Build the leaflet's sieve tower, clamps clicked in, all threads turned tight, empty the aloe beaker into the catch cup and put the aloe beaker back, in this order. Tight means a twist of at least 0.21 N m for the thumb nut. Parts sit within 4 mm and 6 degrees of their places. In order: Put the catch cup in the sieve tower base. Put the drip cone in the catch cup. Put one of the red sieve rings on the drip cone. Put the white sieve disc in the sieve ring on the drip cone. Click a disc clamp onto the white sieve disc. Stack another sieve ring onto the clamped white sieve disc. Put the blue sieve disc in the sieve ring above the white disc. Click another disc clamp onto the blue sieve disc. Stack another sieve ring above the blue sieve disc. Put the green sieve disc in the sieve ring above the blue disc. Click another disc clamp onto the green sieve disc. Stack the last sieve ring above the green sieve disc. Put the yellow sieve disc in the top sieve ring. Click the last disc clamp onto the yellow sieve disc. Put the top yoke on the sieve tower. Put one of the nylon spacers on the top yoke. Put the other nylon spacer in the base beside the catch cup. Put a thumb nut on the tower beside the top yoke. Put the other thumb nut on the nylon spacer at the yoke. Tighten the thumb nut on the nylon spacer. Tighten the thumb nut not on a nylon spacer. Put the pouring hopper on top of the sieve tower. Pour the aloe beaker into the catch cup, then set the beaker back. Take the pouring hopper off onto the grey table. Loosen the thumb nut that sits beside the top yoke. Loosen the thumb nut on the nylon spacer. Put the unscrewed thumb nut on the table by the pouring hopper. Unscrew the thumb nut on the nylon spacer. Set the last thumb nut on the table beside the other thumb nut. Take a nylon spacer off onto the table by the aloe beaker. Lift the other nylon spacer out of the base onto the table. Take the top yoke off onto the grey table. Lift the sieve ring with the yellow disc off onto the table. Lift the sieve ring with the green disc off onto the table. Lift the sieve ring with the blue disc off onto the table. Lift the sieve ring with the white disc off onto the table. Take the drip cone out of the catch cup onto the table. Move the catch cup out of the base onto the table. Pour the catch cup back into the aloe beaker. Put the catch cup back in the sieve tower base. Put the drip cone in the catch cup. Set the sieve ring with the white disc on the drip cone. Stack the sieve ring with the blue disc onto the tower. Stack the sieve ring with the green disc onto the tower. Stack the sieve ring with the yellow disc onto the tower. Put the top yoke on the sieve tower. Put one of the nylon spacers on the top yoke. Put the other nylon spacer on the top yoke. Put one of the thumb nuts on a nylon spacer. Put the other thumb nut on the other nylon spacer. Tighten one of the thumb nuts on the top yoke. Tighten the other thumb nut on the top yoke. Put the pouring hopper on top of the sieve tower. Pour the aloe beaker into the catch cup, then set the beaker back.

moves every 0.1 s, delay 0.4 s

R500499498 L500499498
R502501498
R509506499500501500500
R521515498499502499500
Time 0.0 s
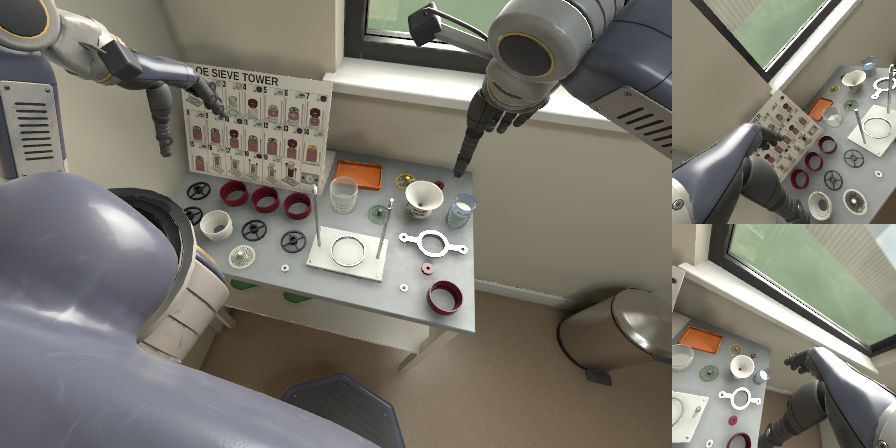C555 R549571338500600500551500586096t515488623i521606624m504606625r487607622l472604602e599536272 L440576353500600500449500414096t515512623i521394624m504394625r487393622l472396602e399587297 E531556

R533524496499503498500e517521489
R544532493499505498500e523531483
R552540489498506499500e526537476
R556545483498506499500e528539468
R555547476498505499500e526543460
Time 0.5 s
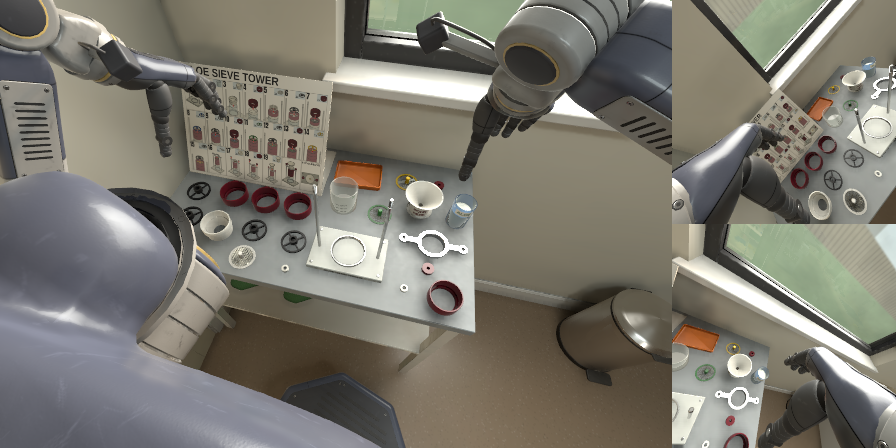C555 R553574338501600499553500585096t515488623i521606624m504606625r487607622l472604602e602538270 L440576352500600500449500414096t515512623i521394624m504394625r487393622l472396602e399587297 E531556

R552546471499506499500e521547456
R546544468500506500500e515547453
R539540466501505501500e508545452
R531534467501505501500e502542454
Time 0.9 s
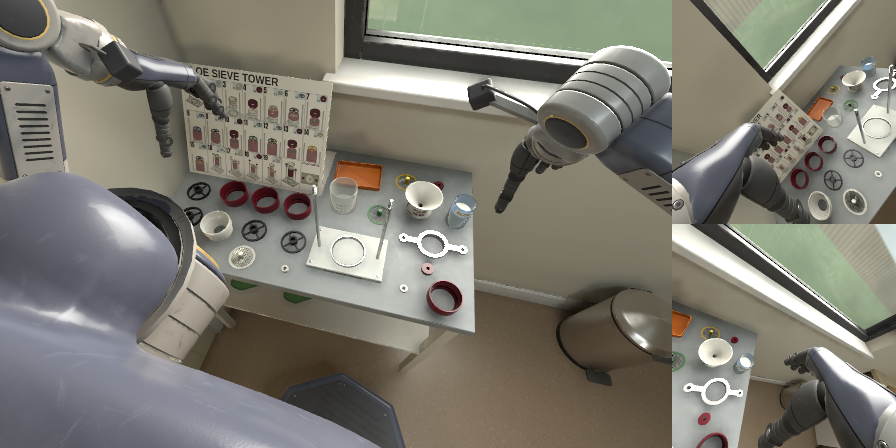C555 R574591334503600496559501581096t515488623i521606624m504606625r487607622l472604602e613553260 L440576352500600500449500414096t515512623i521394624m504394625r487393622l472396602e398588297 E531556

R524528470502505501500e496538458
R518522475503505501500e493532464
R513516479503504501500e491525472
R508510485502503500500e493518480
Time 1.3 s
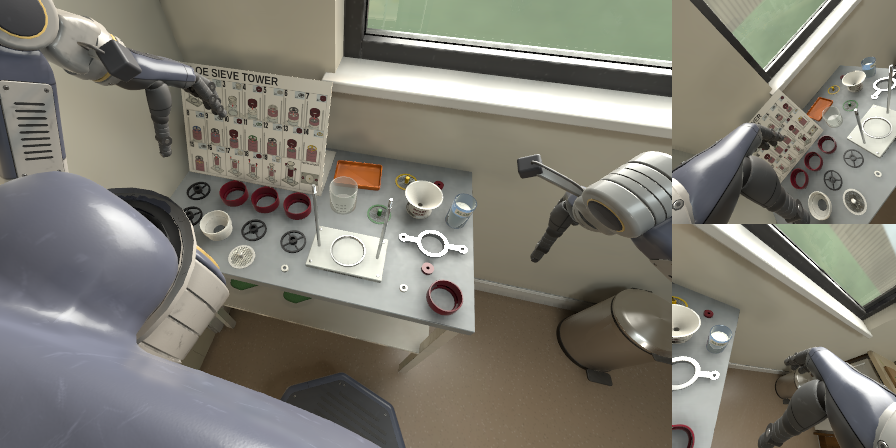C555 R595610322502600495566502575096t515488623i521606624m504606625r487607622l472604602e620573239 L440576352500600500449500414096t515512623i521394624m504394625r487393622l472396602e398588297 E531556

R504505491e495511490
R501502496
hold
hold
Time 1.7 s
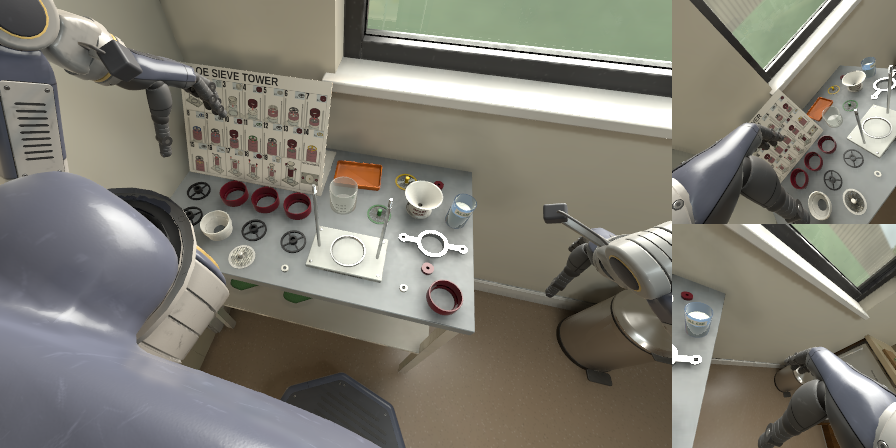C555 R603621311500600499571501571096t515488623i521606624m504606625r487607622l472604602e617588223 L440576353500600500449500414096t515512623i521394624m504394625r487393622l472396602e398588298 E531556

hold
hold
R500499498
hold
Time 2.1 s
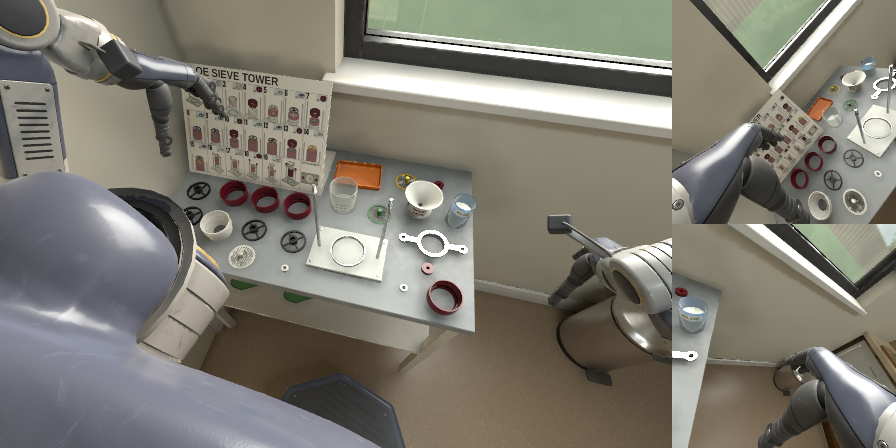C555 R604622309500600500572500570096t515488623i521606624m504606625r487607622l472604602e616590220 L440576353500600500449500414096t515512623i521394624m504394625r487393622l472396602e398587298 E531556

R500499498
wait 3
L500500499
L498503497
L496507495499499500500e497502489
L494512493498499500500e495502483
L492516491497499499500e495504478
L490521488496498499500e496507473
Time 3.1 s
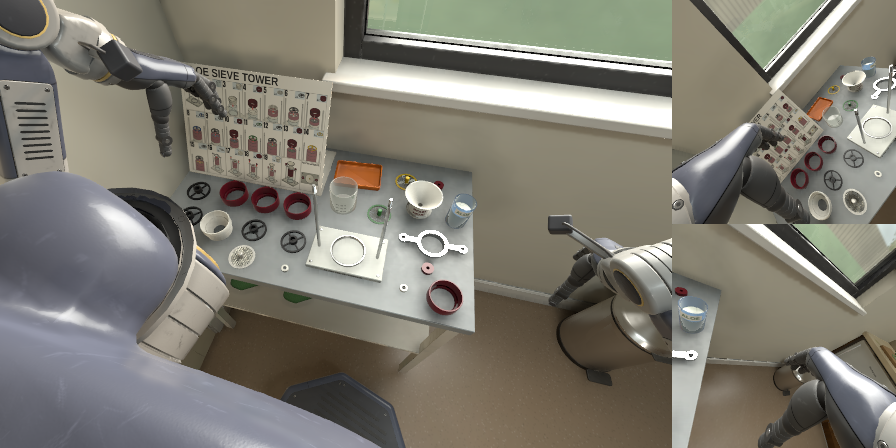C555 R604622308500600500572500570096t515488623i521606624m504606625r487607622l472604602e616590220 L440576353500600500449500414096t515512623i521394624m504394625r487393622l472396602e398588298 E531556

L489524486496497498500e497509468
L490527483496498497500e498509463
L492528480496498496500e500509460
L495529478496497494500e504509457
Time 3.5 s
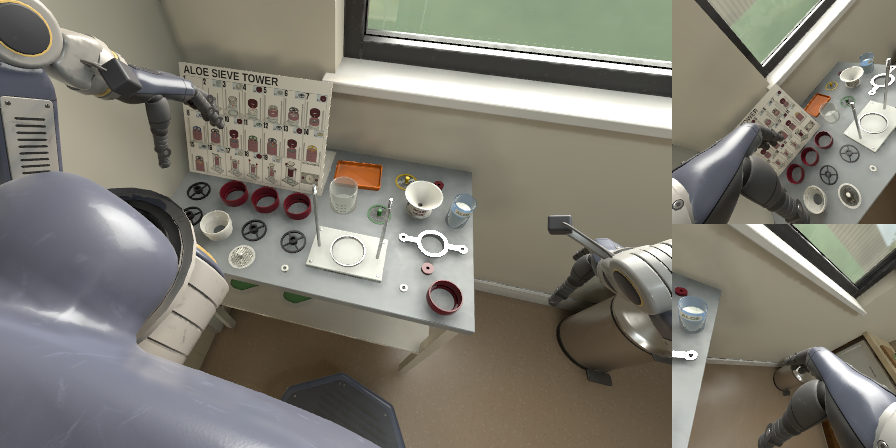C555 R604622308500600500572500570096t515488623i521606624m504606625r487607622l472604602e616590220 L437581350501600497450497414096t515512623i521394624m504394625r487393622l472396602e397589291 E531556

L498530476496497493500e508510455
L501529475496497492500e512511455
L505527476497496490500e516511456
L509524477499496489500e520511457
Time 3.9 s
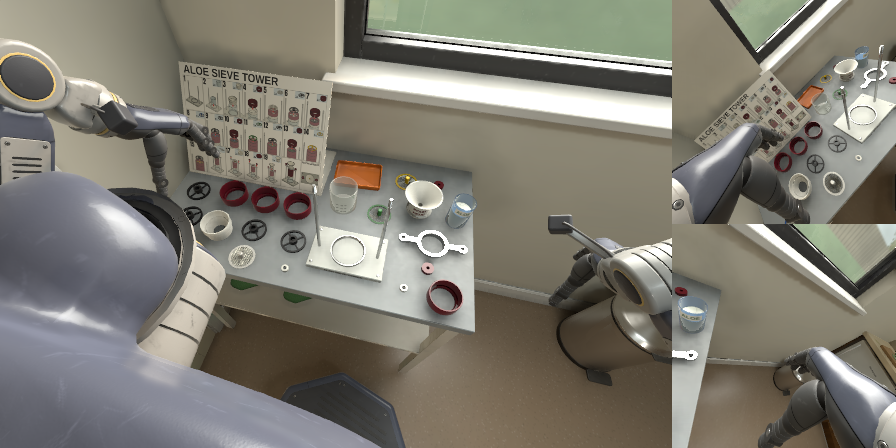C555 R604622308500600500572500570096t515488623i521606624m504606625r487607622l472604602e616590220 L433593343505599490453494412096t515512623i521394624m504394625r487393622l472396602e396593275 E531556

L512521479501496488500e524511459
L515517482502495487500e527510463
L517513485503495487500e528509468
L517509489504495488500e529509473
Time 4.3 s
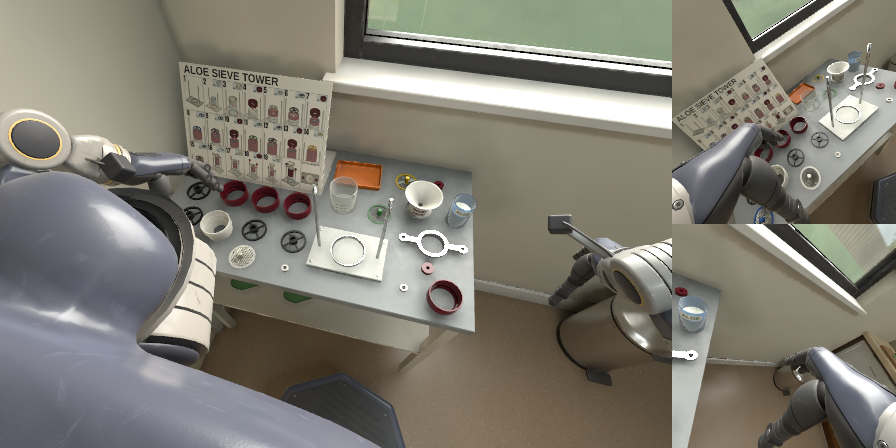C555 R604622309500600500572500570096t515488623i521606624m504606625r487607622l472604602e616590220 L434606333518597485457495410096t515512623i521394624m504394625r487393622l472396602e402598255 E531556

L517505492505495489500e528508478
L516501495505495489500e527507481
L515499497505495490500e524506485
L512498499505496492500e522505489
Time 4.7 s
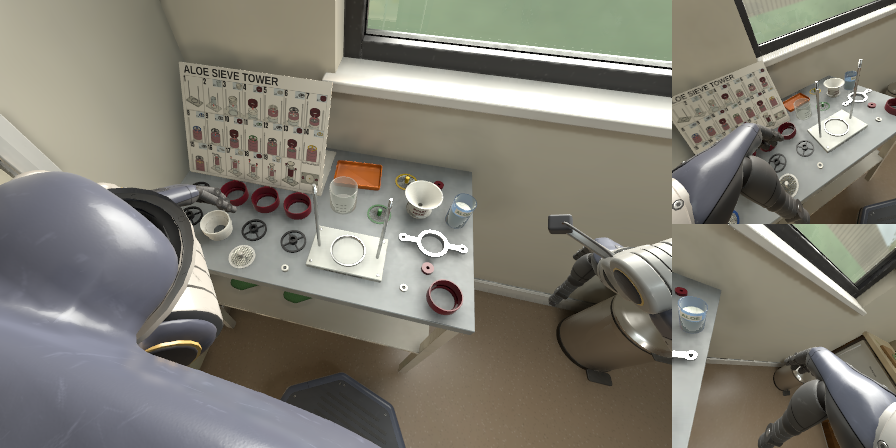C555 R604622309500600500572500570096t515488623i521606624m504606625r487607622l472604602e616590220 L442613326537592490463505407096t515512623i521394624m504394625r487393622l472396602e414602239 E531556

L510497500505497493500e519505492
L507497500504497495500e515503494
L505497500503498496500
L503498500
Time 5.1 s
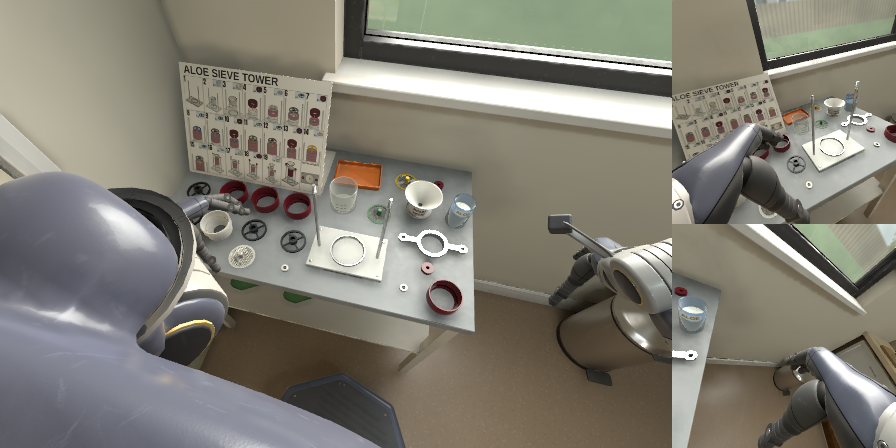C555 R604622309500600500572500570096t515488623i521606624m504606625r487607622l472604602e616590220 L450614324552585500472517406096t515512623i521394624m504394625r487393622l472396602e425606230 E531556

hold
L499500499500499500500
hold
hold
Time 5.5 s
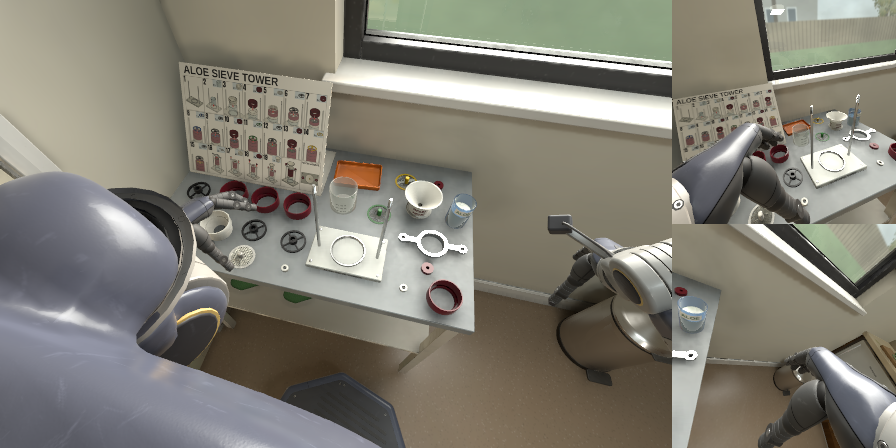C555 R604622309500600500572500570096t515488623i521606624m504606625r487607622l472604602e616590220 L454613325559581508478526406096t515512623i521394624m504394625r487393622l472396602e432608228 E531556

hold
hold
L499499499
hold
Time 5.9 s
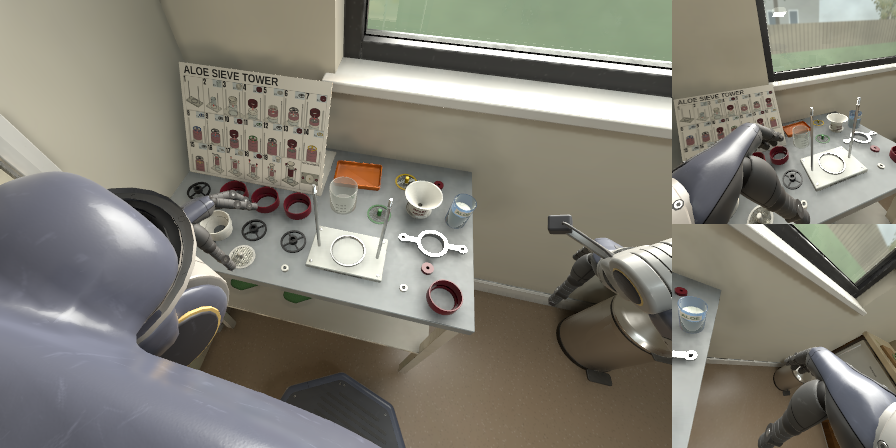C555 R604622309500600500572500570096t515488623i521606624m504606625r487607622l472604602e616590220 L454613325559580509479526406096t515512623i521394624m504394625r487393622l472396602e433608227 E531556

L499499498
hold
L499500499
hold
B500500503
B501501512
B503502525
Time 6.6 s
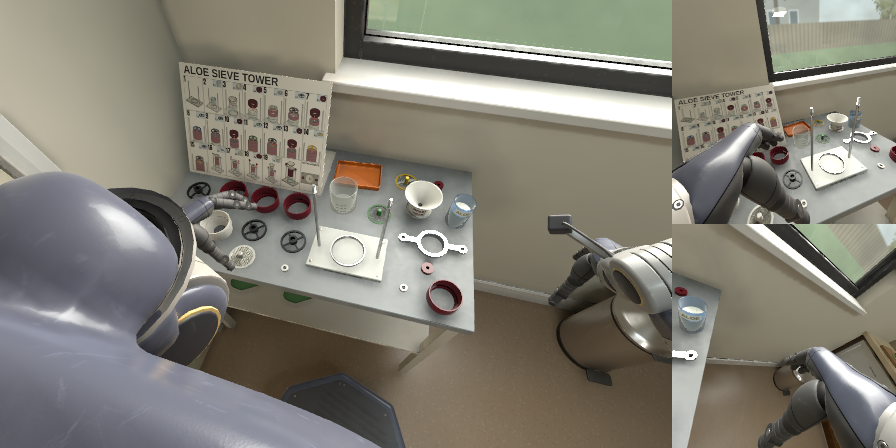C555 R604622309500600500572500570096t515488623i521606624m504606625r487607622l472604602e616590220 L454613325559580509479526406096t515512623i521394624m504394625r487393622l472396602e433608227 E531556

B505502539
B506503551
B507504560
B508505567
B508505572
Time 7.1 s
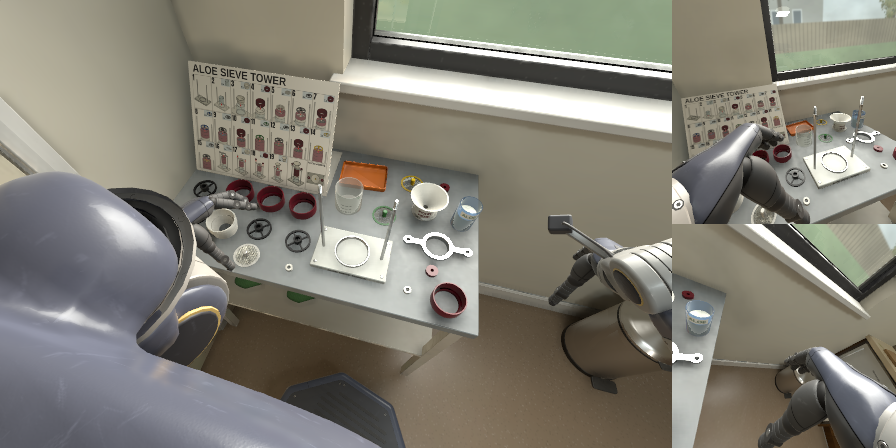C555 R604622309500600500572500570096t515488623i521606624m504606625r487607622l472604602e616590221 L454613325559580509479526406096t515512623i521394624m504394625r487393622l472396602e433608228 E531556

B508505574
B508505573
B508505569
B507504562
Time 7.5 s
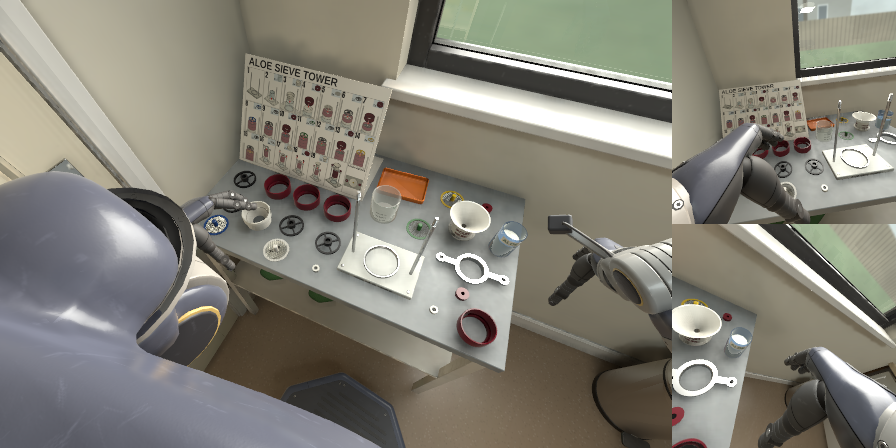C555 R604622309500600500572500570096t515488623i521606624m504606625r487607622l472604602e616590220 L454613325559580509479526406096t515512623i521394624m504394625r487393622l472396602e433608227 E531556

B506504552
B505503541
B503502528
B501501515
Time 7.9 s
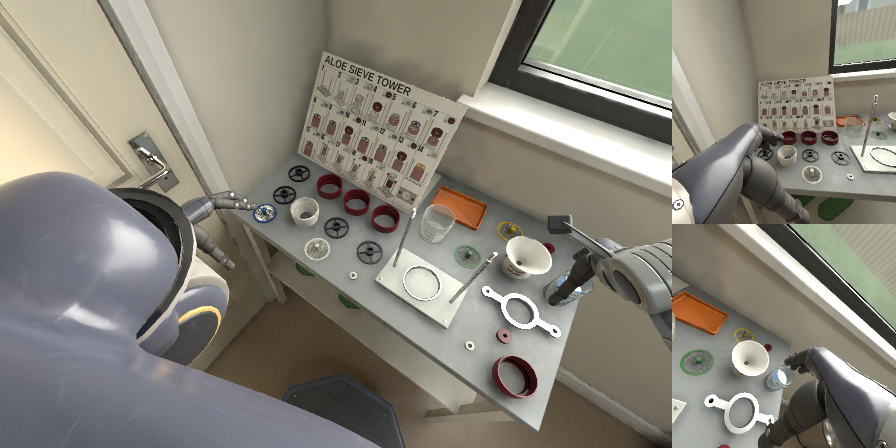C555 R604622309500600500572500570096t515488623i521606624m504606625r487607622l472604602e616590220 L454613325559580509479526406096t515512623i521394624m504394625r487393622l472396602e433608227 E531556

hold
hold
hold
hold
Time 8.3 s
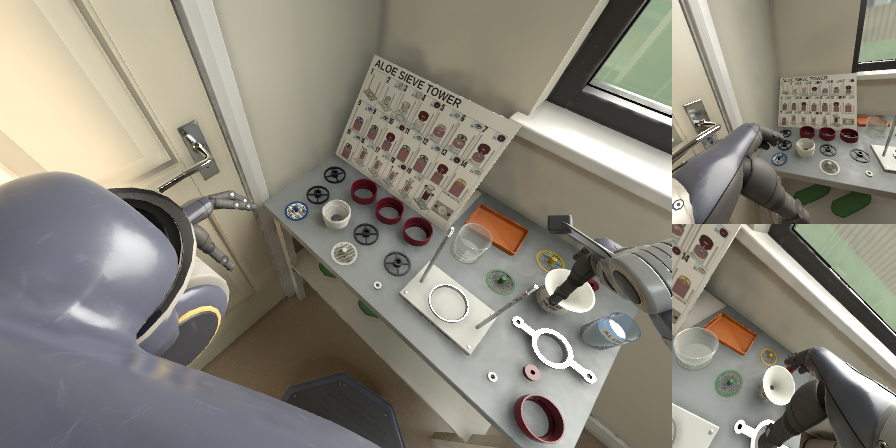C555 R604622308500600499572500570096t515488623i521606624m504606625r487607622l472604602e616590220 L454613325559580509479526406096t515512623i521394624m504394625r487393622l472396602e433608227 E531556

hold
hold
hold
hold
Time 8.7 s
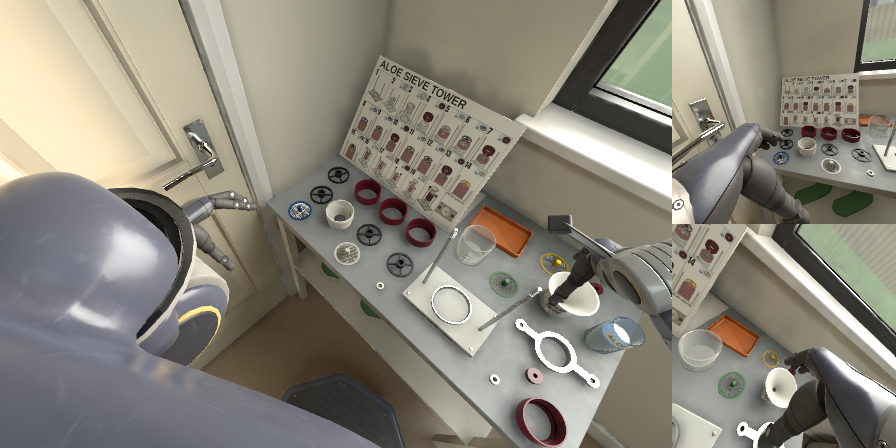C555 R604622309500600500572500570096t515488623i521606624m504606625r487607622l472604602e616590220 L454613325559580509479526406096t515512623i521394624m504394625r487393622l472396602e433608227 E531556

L500500499
L502501499500500499500
L505503499499500498500
L507504499499500497500e507505502
L510505500498500496500e510507503
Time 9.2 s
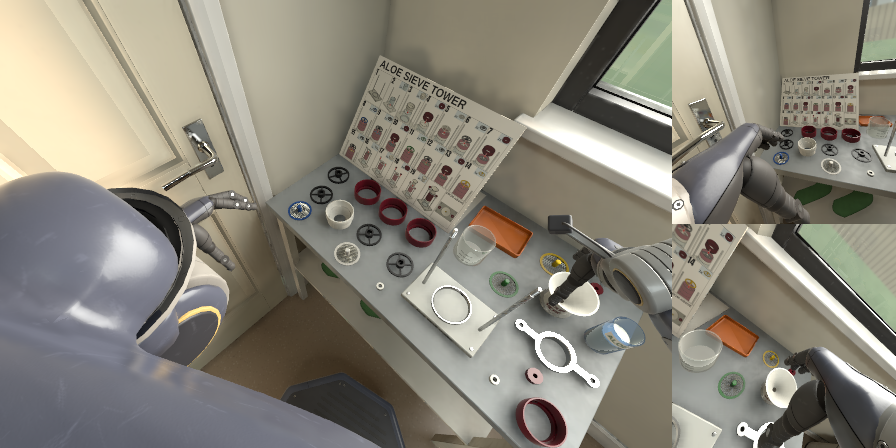C555 R604622309500600500572500570096t515488623i521606624m504606625r487607622l472604602e616590220 L454613325559580509479526406096t515512623i521394624m504394625r487393622l472396602e433608227 E531556

L513505500498500495500e512507503
L516506500498501494500e513508503
L518505501498501493500e515509505
L521504502498502492500e516510507
